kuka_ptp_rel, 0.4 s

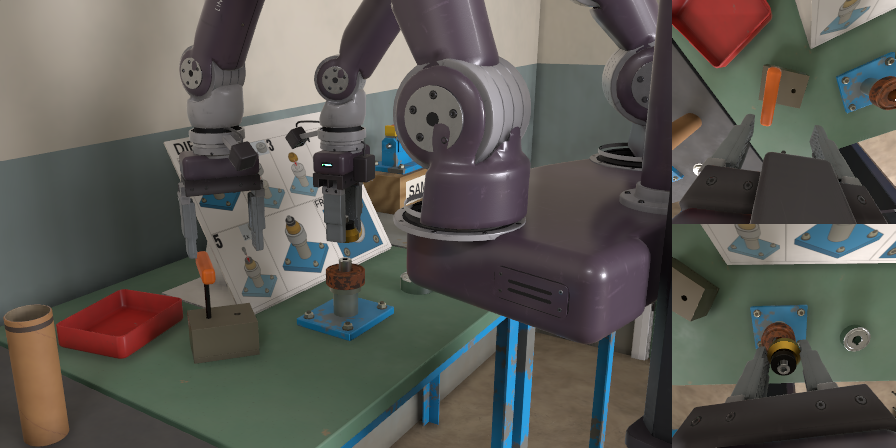R joints -36 28 26 91 0 35 -166, 391 52 142, 0 0 -100, 37 -93 0, 41. L joints 11 18 24 109 0 30 -34, 400 255 164, 0 0 -100, -40 -92 0, 76. Torso joints 788. Base. Camera -374 733 456, 72 -63 -29, -66 -75 -2

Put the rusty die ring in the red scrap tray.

R: PTP_REL {A1 7.60, A2 1.83, A3 -2.07, A4 -3.45, A5 -0.19, A6 3.56, A7 -0.66}
R: GRIP(35.3)
L: PTP_REL {A1 -14.70, A2 -3.25, A3 -0.30, A4 2.30, A5 -0.23, A6 1.11, A7 16.52}
